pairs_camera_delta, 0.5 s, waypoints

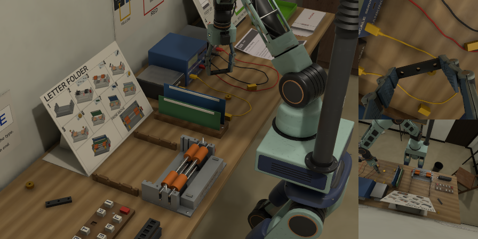R 156 -198 2048, -1 80 60, 96 -16 23, 77. Base. Camera 1150, 0 -81 -58

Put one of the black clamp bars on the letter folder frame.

position x=-48 y=+51 z=-153 rotation rx=-0.4 ry=-28.3 rz=-21.1 grip=-10
